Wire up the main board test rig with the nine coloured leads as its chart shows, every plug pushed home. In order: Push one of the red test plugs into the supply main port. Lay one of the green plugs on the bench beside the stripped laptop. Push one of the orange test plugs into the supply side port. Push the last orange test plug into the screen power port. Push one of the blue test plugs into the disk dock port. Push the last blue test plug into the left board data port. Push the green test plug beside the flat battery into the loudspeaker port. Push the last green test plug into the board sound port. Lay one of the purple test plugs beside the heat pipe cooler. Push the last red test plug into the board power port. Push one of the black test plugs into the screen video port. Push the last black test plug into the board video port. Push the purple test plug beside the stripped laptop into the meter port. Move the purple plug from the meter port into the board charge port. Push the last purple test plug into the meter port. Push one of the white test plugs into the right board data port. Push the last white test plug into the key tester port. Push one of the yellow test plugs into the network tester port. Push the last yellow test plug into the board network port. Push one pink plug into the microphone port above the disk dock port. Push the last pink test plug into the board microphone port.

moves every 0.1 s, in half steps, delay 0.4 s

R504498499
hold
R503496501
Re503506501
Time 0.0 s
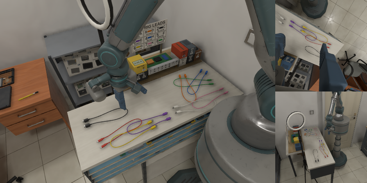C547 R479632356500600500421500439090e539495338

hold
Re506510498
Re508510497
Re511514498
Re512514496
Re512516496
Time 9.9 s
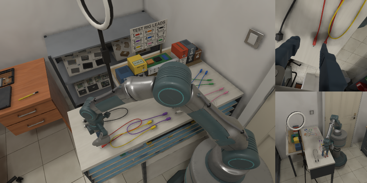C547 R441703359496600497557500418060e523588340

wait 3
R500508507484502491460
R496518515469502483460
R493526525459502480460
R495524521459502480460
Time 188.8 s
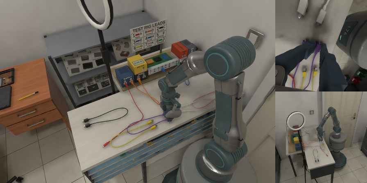C547 R535714392508598482537480409017e563577353

R501500497500500500483
hold
hold
hold
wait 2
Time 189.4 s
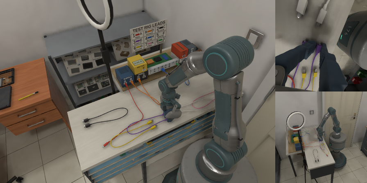C547 R535714392507598482537481409016e563577354

R502496499
R502486499
R502472499
R501458497
R501454497
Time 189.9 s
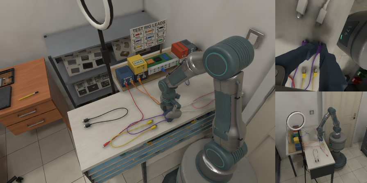C547 R535714392507598482537480409011e563577354

R502458499
R500472500
R500486500
hold
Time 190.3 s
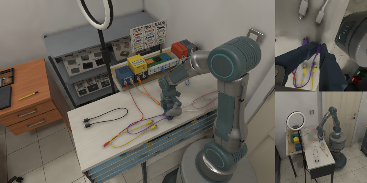C547 R535707392507598482537481409011e567575348

hold
R480482489500512500500
R458464481500526500500
R441448475500536500500
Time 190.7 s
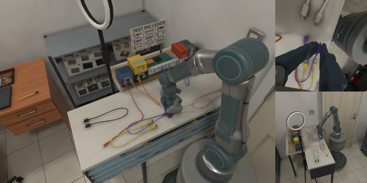C547 R535703392507598482537480409011e568574346

R434444470498542501500
R429442471499548503500
R425444472499552503500
R425444472499556503500
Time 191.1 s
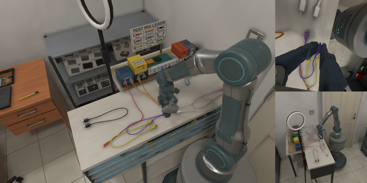C547 R527697389505598481522481404011e569573342

R423446473498560501500
R423446473499562503500
R423448476499564503500
R421448477499566503500
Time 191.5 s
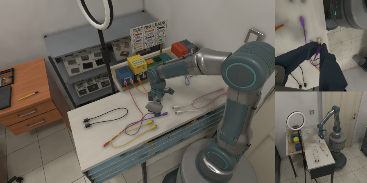C547 R512685383498598481486481403011e570572337

R418452476499566503500
R415464476499566503500
R413476475499566503500
R411490476499566503500
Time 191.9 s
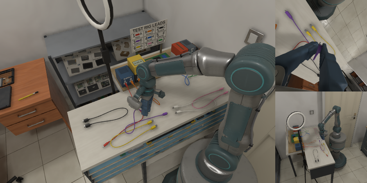C547 R495674377490598484443481420011e570572334

R409502477499564503500
R412516481501560504500
R413526482501556504500
R414532484501554502500
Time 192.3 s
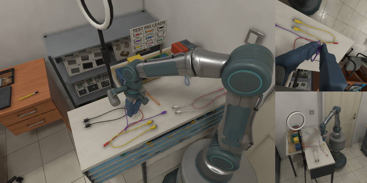C547 R476669372484598491412481456011e565573335

R415534483501554502500
R415532483504554502500
R417528485510554500500
R417522485521556495500
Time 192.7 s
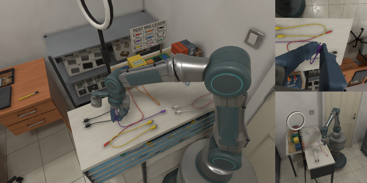C547 R457674368481598499402481496011e552576337

R418514486532556490500
R424510489540552484500
R433512490541548482500
R440536488520538491500
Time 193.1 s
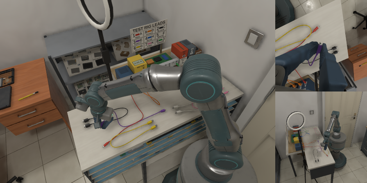C547 R439681364486598513408482534011e535583336

R447560483495528506500
R455576485478520520500
R458582485470514528500
R464584486472510529500
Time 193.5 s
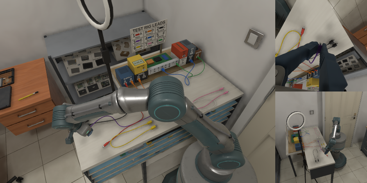C547 R424686361505593537422480559011e512598331

R473580489477508526500
R485562493485504517500
R498544497
R502522499
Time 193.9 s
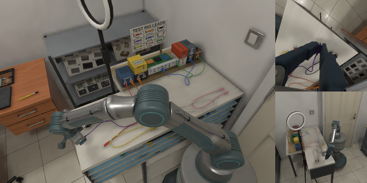C547 R414703358494598521433481571011e506604334

hold
hold
hold
R503498501
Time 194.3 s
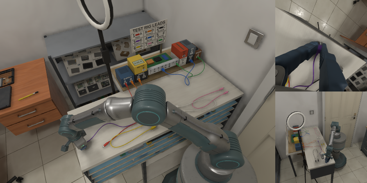C547 R412714357487598515435480574011e505606336

hold
R506498501
hold
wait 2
R502496499500500500510
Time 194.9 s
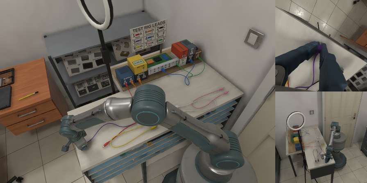C547 R412714357487598515435480574011e505606336

R502496499500500500509
hold
hold
R504496499
R504488499
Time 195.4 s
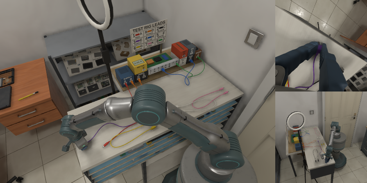C547 R412714357487598515435480574012e505606336

R503476498
R505464497
R507462493
R507474495
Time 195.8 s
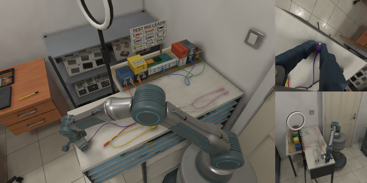C547 R412714357487598514435481574020e505606336

hold
hold
hold
R511492498499478498540
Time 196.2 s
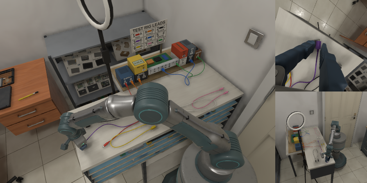C547 R413707356487598514435480574020e508603336

R519488496499456498500
R527484496498442497500
R530486494499434496500
R530486494499430496500
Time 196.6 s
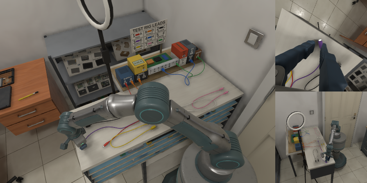C547 R413707356487598514434481573020e508603336

R530484494499428496500
R531484496501428494500
R533484495501430494500
R533484495501430494500
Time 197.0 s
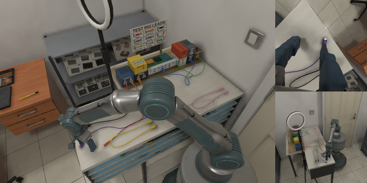C547 R418705356485599507409483537060e513598337

R533484495501428494500
R531486496502428496500
R532490497502430496500
R532492497504430495500
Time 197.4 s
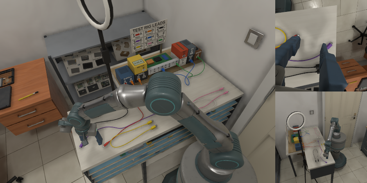C547 R424702355486599500402486486060e518594339

R531494496505430497500
R533496495505428497500
R534500496503428498500
R532500497503430498500
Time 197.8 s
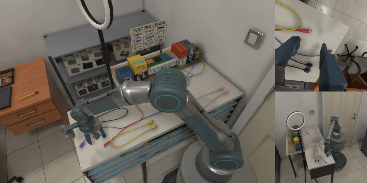C547 R430700354490599495422489438060e521592339

R530502498504430499500
R529502497504430499500
R531504496504430499500
R531502496506428501500
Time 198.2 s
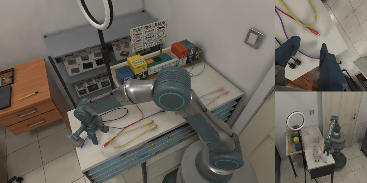C547 R437700354494600495464493407060e523590339

R532502497504430502500
R529502497503434501500
R526502499503440501500
R522502497503450501500
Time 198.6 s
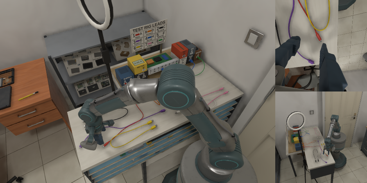C547 R443701353496600496515496401060e527588338

R518500498501462502500
R511500498501480502500
hold
hold
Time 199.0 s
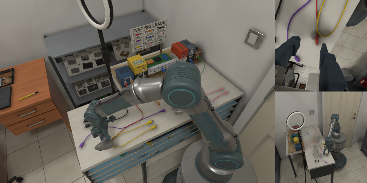C547 R448702353497600497558499419060e530586337

hold
R503496501500500500500
R503498501499500498460
R498504501489498488460
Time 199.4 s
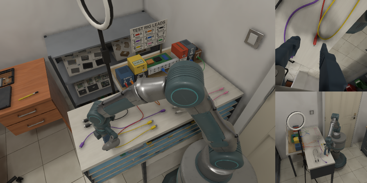C547 R450702353496600497568500427060e530585337

R495512503479498476460
R490516507472498470476
R492516506471498469500
R495512503475498474500
R497512502481498479500
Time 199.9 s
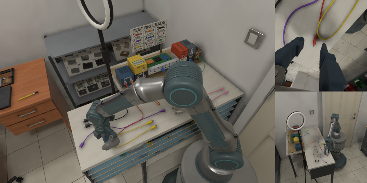C547 R449703353502600492569493428025e525589340

R500518500490498490500
R502528499
R503528498500500500500
R502522499
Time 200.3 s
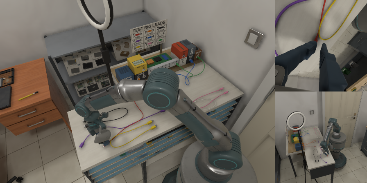C547 R447707354523594473566465433014e512601347

R503512501
R506502501
R508496504
R509498506
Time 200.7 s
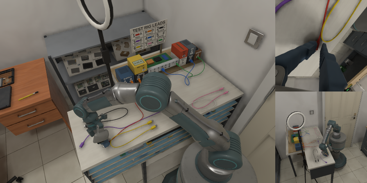C547 R447712354526592471565461435014e509605349

R508498504
R508498504
hold
R507498503
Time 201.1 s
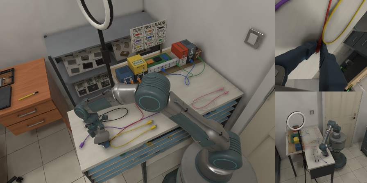C547 R447713355526592471565461435014e509605349

R504502502
R503508501
hold
hold
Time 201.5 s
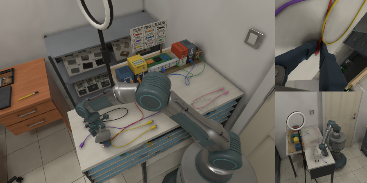C547 R448714356526592471565461435014e509604349

R503506498499500498495
hold
hold
hold
